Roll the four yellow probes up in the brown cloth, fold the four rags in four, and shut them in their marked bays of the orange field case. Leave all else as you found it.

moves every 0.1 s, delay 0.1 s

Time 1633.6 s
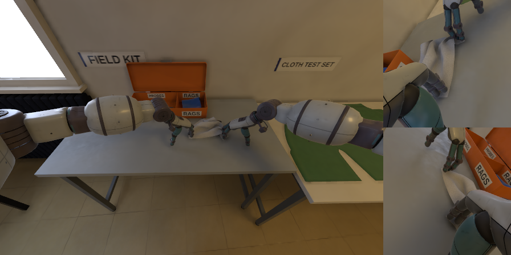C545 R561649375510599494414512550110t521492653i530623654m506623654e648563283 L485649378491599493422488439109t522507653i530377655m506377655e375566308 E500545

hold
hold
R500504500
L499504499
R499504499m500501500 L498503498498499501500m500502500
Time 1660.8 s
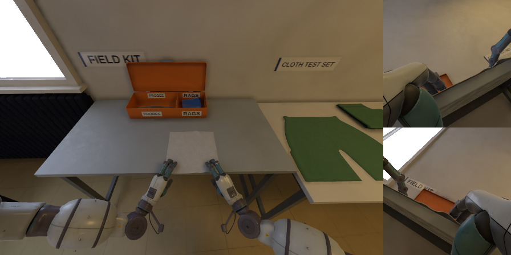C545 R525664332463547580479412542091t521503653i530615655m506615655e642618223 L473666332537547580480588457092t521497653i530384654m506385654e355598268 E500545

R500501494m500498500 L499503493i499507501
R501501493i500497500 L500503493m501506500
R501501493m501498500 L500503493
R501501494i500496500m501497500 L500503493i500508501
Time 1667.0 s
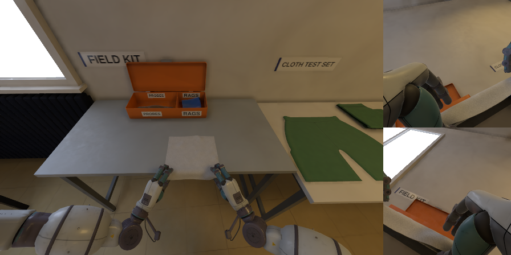C545 R528655327460538584484407534041t522527654i530589655m506589654e646615220 L471658326538539584483592465041t522474653i530413655m506413654e352597263 E500545

R500498499497500499500t500505499m500498500 L500498499498500501500t500496500i500503500m500503500
R500498499t500501500i500499500 L500498500498500501500t500496500m500502500
R500498499498500499500t499503500i500497500m500497500 L500498500497500501500t500496500i500503500m500503500
R500498499498500499500t500503500m500499500 L500498500t500496500
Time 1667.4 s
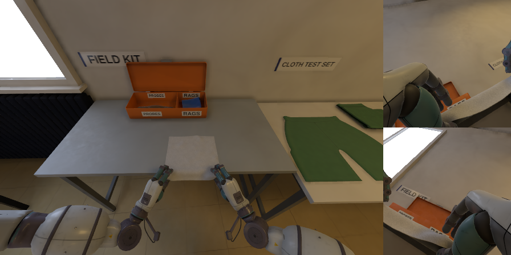C545 R528655326461541582483409537031t522533653i530584655m506585654e647613220 L471657325537542583482591462032t522470653i530417655m506417654e351595262 E500545

R500498500498500499500t500510498i500493499m500496499 L499498499498500501500t500498500m500501500
R500498500498500499500t500502500i500498500m500498500 L500498499498500501500t500492498i500506498m500503499
R500497500498500499500t500502500i500497500m500496500 L500497499498500501500t499498500i500503500m500502500
R501497499497500499500m500496501 L500498500498500501500t499497500i500502500m500503500
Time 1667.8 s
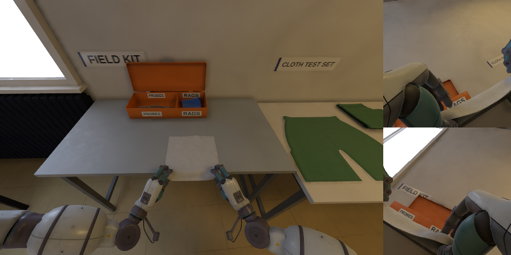C545 R528654326462544581481410540021t522539653i530579654m506582654e647612220 L471656325537545581481589459024t522465653i530421654m506420654e350594262 E500545

R501498499t500506499i500496499m500498500 L500498500498500501500t500499501i500500501
R500499500499500499500t501515496i500491497m500496498 Lt501493499i500504499m500502500
Rt502520494i500487496m500494497 L500500499499500500500t500501500i500500501m500500501
Rt501512496i500492498m500496498 Lt500498500i500501500m500501500
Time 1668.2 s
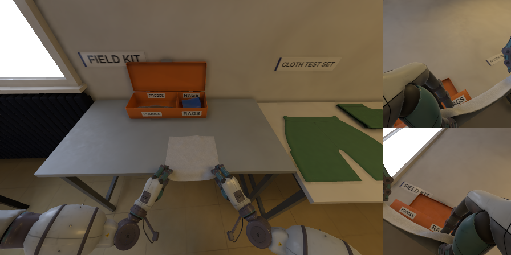C545 R528653326462547580480412542011t522544652i530574653m506578654e648611219 L471655325536547580480588457017t522461653i530424654m506423654e349593262 E500545

Rt501504499i500496500m500499500 L500500500t500502501i500499500m499500500
Rt501499501i500498500m500501501
Rt500499501i500499500 Lt500501500i500499500
Rt500498501m500500501
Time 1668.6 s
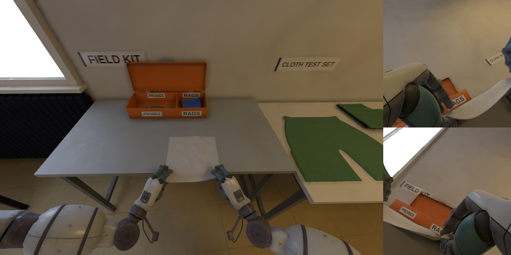C545 R528653326462547580480412542001t522550650i530570653m506574653e648611219 L471655325536548580480588457017t522461653i530424654m505423654e349593261 E500545

Rt500497501i500501501m500500501 Lm501500500
hold
Rt500497501
Ri500501500
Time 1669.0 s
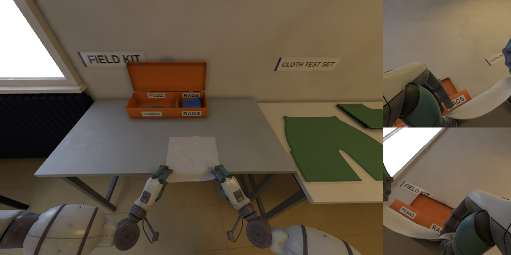C545 R528653326462547580480412542004t522548651i530571654m506575654e648611219 L471655325536548580480588457018t522461653i530423654m506423654e349593261 E500545

Rt500497501
Rt500493502i500506501m500502501
Rt500493501m500503501
Rm500502500
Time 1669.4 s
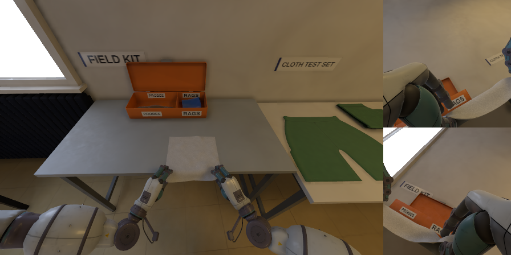C545 R528653326462547580480412542010t522544653i530573654m506575654e648611219 L471655325536548580480588457018t522461653i530423654m506423654e349593261 E500545

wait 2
Rt500501500i500499500m500499500 Lm500501500
Rt500503499i500498499 Lt500498500
R500499500t500501500i500499500 Lt500492498i500504499m500502499
Rt500502500i500498500 Lt500498500i500501500m500501500
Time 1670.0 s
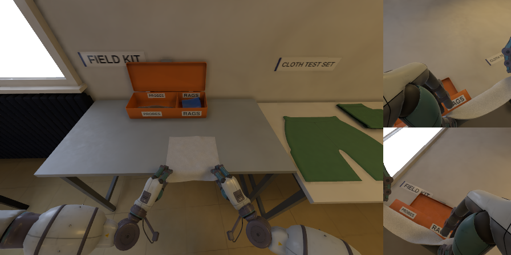C545 R528653326462547580480412542015t522540653i530576655m506576654e648611219 L471655325536548580480588457017t522461653i530423654m506423654e349593261 E500545

Rt500507499i500495499m500498500 Lt500495499i500503499m500502499
Rt500499500i500499500m500499500 Lt500504501i500498501m500500501
Rt500499500i499500500 L500499500t500503501i500499501
Rt500504499i500497499m500498499 Lt500497499i500502499m500501499
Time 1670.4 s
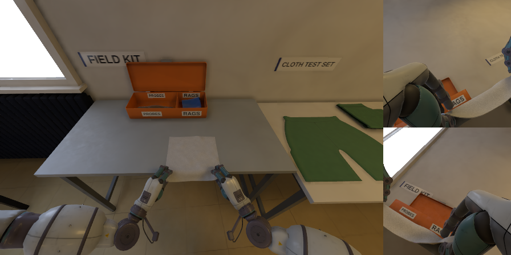C545 R528653326462547580480412542009t522544652i530572654m506575654e648611219 L471655325536548580480588457011t522457652i530426654m506425654e349593261 E500545

Rt500500501i500501500m500499500 Lt500501500i500501500m500501500
Rt500503500i500498500m500499500 Lt500499500i500501500m500501500
Rt500497501i500502501m500501501 Lt500494498i500504499m500502499
R500499500t500501500 Lt500500501i500501500m500502500
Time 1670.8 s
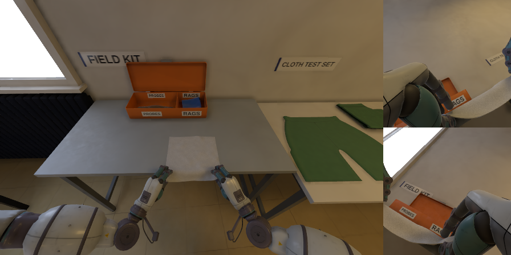C545 R528653326462547580480412542008t522544653i530572654m506574654e648611219 L471655325536548580480588457011t522458653i530426654m506426654e349593261 E500545

Rt501508498i500496499m500497499 L500499500t500501500m499500500
Rt500501500i500499500m500498500 Lt501493498i500504499m500502499
Rt500504499i500497499m500498499 Lt502482494i499512496m500506498
Rt499496501i500501500m500500501 Lt502480493i499513495m501507497
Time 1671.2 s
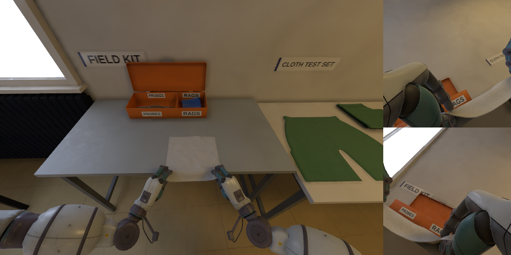C545 R528653326462547580480412542004t522547652i530571654m506572654e648611219 L471655325536548580480588457002t522452651i530430653m506428653e349593261 E500545

Ri500501501 Lt499508503i500495502m500499502
Ri500502501 Lt500502501i501500500m500497501
Lt501493498i500506498m500501500
Rt500500501i500498500m500498500 Lt502484494i500511496m500505498
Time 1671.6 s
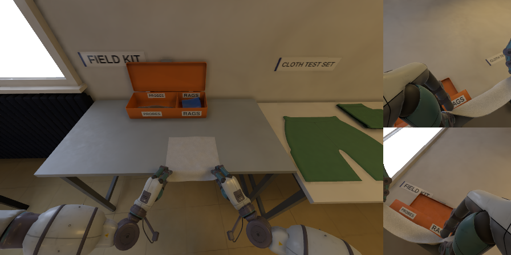C545 R528653326462547580480412542007t521545653i530572655m506572655e648611219 L471655325536548580480588457002t522452652i530430653m506429653e349593261 E500545

Rt500502499m500498499 Lt502483494i499511496m500506498
Rt501507498i500495498m500497498
R500499500t500503500i500497500m500497500 Lt502483494i500512496
Rt500502501i500496501m500496501 L500499500i500513495m500504498
